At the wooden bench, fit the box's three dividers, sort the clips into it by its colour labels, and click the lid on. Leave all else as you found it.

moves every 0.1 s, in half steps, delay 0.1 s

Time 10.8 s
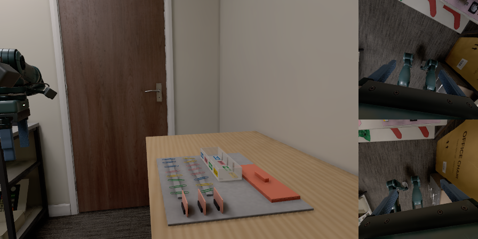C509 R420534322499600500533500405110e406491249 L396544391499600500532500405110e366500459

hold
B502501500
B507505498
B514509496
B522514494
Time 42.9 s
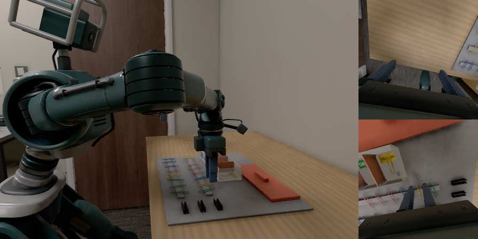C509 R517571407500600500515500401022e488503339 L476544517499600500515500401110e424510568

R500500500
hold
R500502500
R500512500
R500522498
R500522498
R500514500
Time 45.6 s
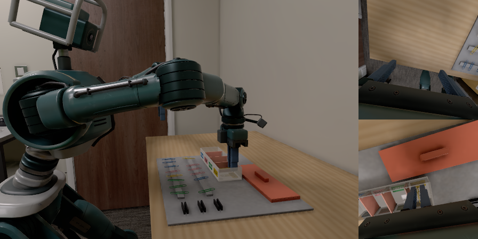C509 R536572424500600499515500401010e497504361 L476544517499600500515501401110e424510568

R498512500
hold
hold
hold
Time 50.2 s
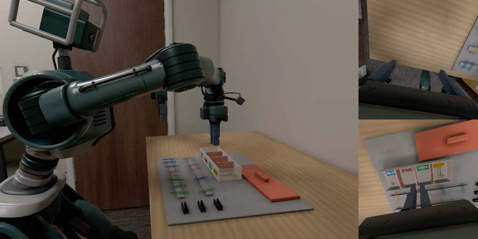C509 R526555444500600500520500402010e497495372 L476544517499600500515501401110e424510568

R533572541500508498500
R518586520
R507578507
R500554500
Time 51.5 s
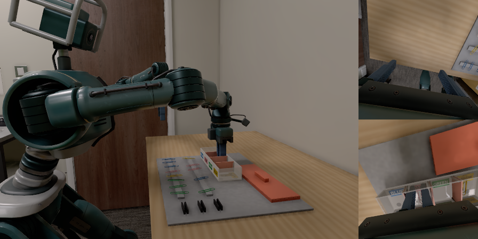C509 R532575452500600500515500401015e500506385 L476544517499600500515500401110e424510568

R500486500
R500462500500496500500
R486442497500492500500
R461434491500490502500
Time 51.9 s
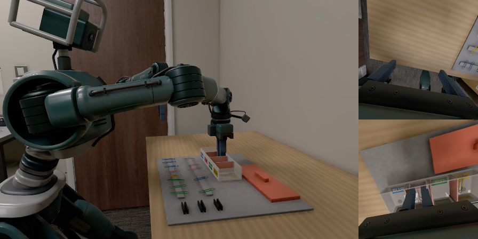C509 R532570452500600500517500401015e500505385 L476544517499600500515500401110e424510568

R433450486500488502507
R413478483500490500500
R417514483500492500500
R441542487500494500500e500504478
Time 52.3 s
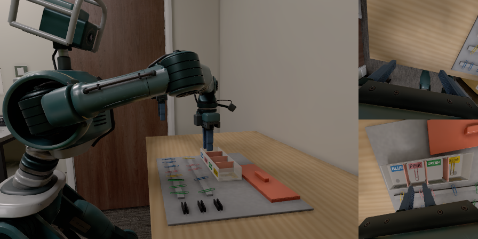C509 R517562449501600500524500403022e499498378 L476544517499600500515500401110e424510568

R468550493e502512494
R488536499
R496518500500500502500
R500510500
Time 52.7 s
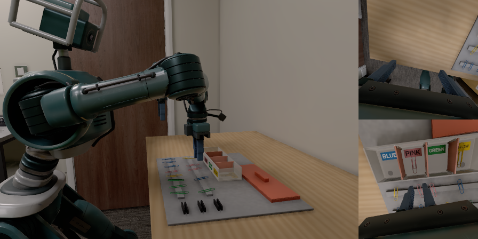C509 R511570448500600500526500403022e499500375 L476544517499600500515500401110e424510568

R500506500
hold
hold
R502512502500488500500
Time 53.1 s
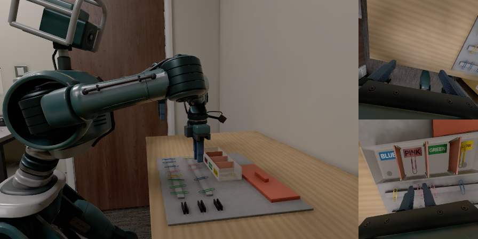C509 R511571448500600500526500403022e499501375 L476544517499600500515500401110e424510568

R504524502500478500500
R504524502500482500500
R502514500
hold
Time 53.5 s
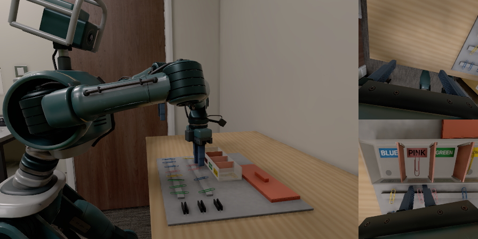C509 R512575448500600500536500407022e499503376 L476544517499600500515501401110e424510568

R500502500
R500500500500502500486
hold
R500500500500500500500
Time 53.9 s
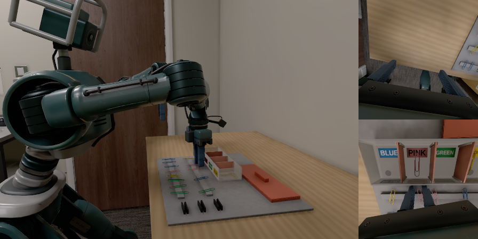C509 R512575448500600500536500407015e499503376 L476544517499600500515501401110e424510568

hold
R500494500
R500470500500504500500
R502438500500510500500
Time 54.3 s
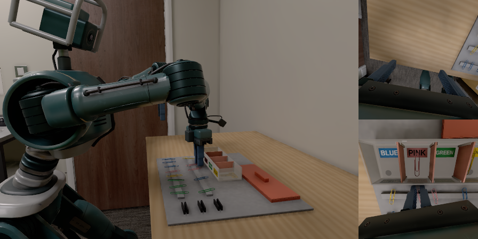C509 R512574448500600500536500407010e499503376 L476544517499600500515501401110e424510568

R508408503500516500500
R522400504500520500500
R557424511500520500500
R589464515500518500500e500496542
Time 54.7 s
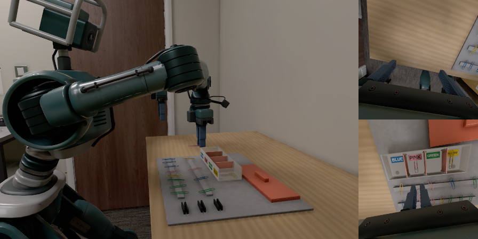C509 R515556449500600500525500403010e498496375 L476544517499600500515501401110e424510568

R587522515500514500500e506518547
R567564512500512500500
R538590507
R514594503
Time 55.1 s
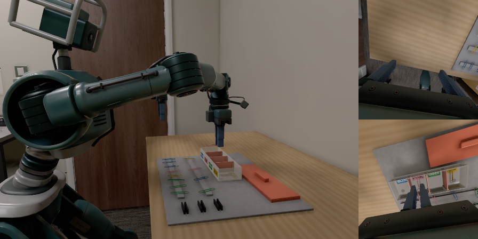C509 R531561452499600500514500401010e499499383 L476544517499600500515501401110e424510568

R500572500
R500540500
hold
hold
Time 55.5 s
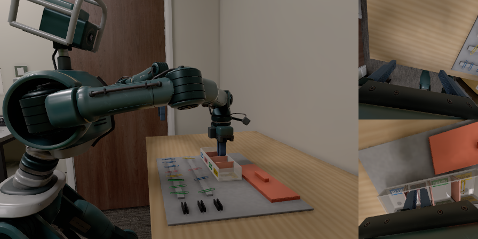C509 R532574452500600500514500401010e500506385 L476544517499600500515501401110e424510568

R500500500
hold
R500500500500500500505
hold
hold
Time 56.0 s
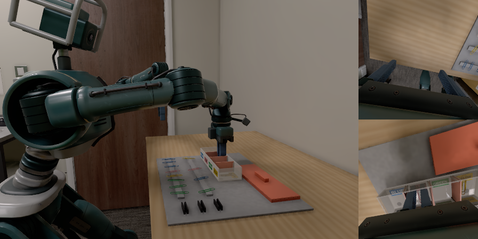C509 R532574452500600500514500401015e500506385 L476544517499600500515500401110e424510568

hold
R500496500
R500474500500498500500
R494448498500498500507
R473434482500496500500
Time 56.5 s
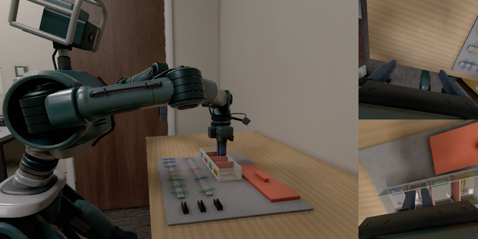C509 R532572452500600500515500401015e500505385 L476544517499600500515500401110e424510568

R447440463500496500500
R426466446500496500500
R417498441500496500500e488476423
R434532452500496502500
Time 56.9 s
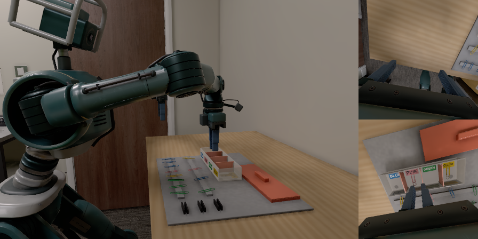C509 R523561445501600500518500402020e498498374 L476544517499600500515500401110e424510568

R456552470
R481550486
R494532496
R500514498
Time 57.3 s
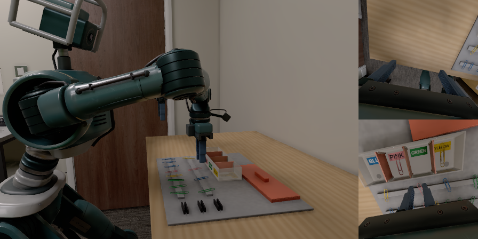C509 R513569438500600500519500402022e497499366 L476544517499600500515500401110e424510568

R500508500
R500504500
hold
hold
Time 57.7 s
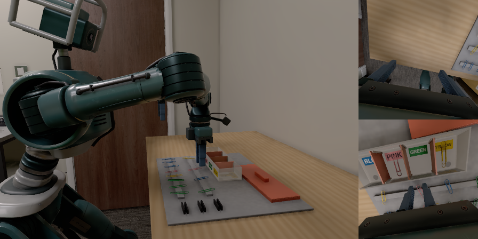C509 R513571438500600500519500402022e498500366 L476544517499600500515500401110e424510568

R500512500498494500500
R500522500498490500500
R500522500500492500500
R502514500
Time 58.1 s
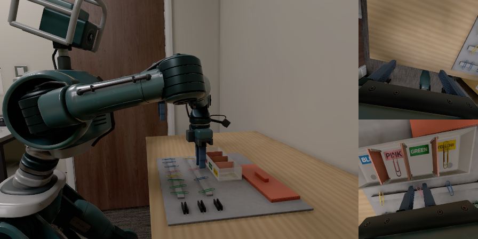C509 R512573438500600500523500403022e498502367 L476544517499600500515500401110e424510568

hold
hold
hold
R500500502500500500486
hold
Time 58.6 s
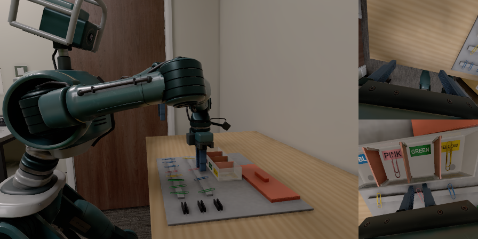C509 R513575438500600500524500403022e498503366 L476544517499600500515500401110e424510568

R500500500
hold
hold
hold
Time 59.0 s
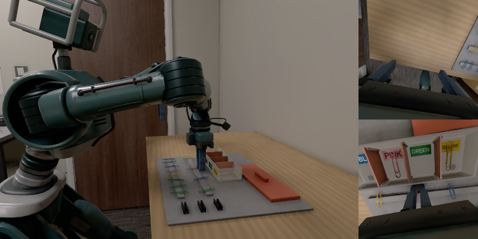C509 R513575438500600500524500403010e498503367 L476544517499600500515501401110e424510568

R500486500
R500464500500502500500
R500436502500504500500
R502412502500506500500
R521412514500508500500e491458513
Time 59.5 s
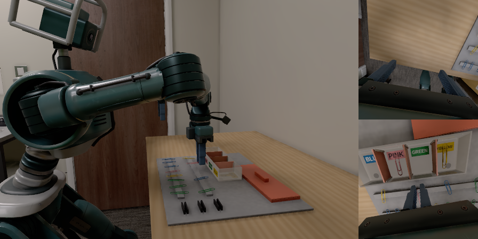C509 R513568438500600500523500403010e498499366 L476544517499600500515501401110e424510568

R548432532500508500500e497468542
R570464550500508500500
R581492559500508500500
R568528548
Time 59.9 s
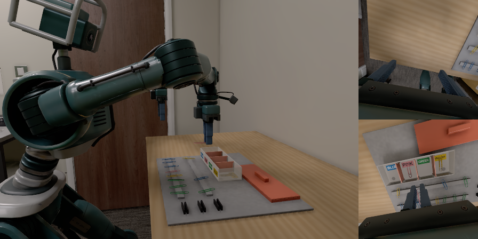C509 R521554444500600500518500402010e497494373 L476544517499600500515501401110e424510568

R546566532
R523586514500502498500
R510584505
R502562500500500498500
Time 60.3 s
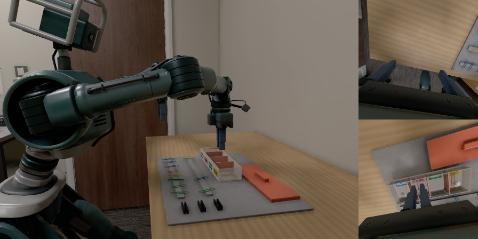C509 R532565451499600500515500401010e499501384 L476544517499600500515501401110e425510568

R500540500
R500518500
hold
hold
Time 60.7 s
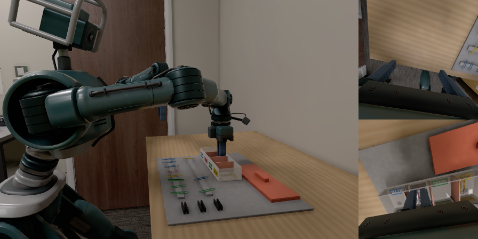C509 R532574452500600500515500401010e500506385 L476544517499600500515501401110e424510568

hold
R500500500500500500504
hold
hold
hold
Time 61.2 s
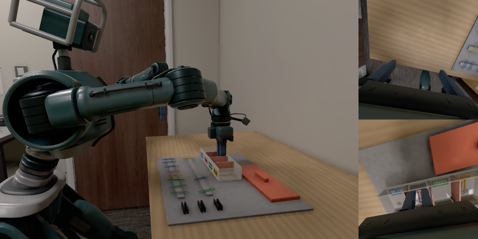C509 R532574452500600500515500401014e500506385 L476544517499600500515500401110e424510568

R498488500
R498468500500502500500
R490446505500504500500
R475434514500508500500
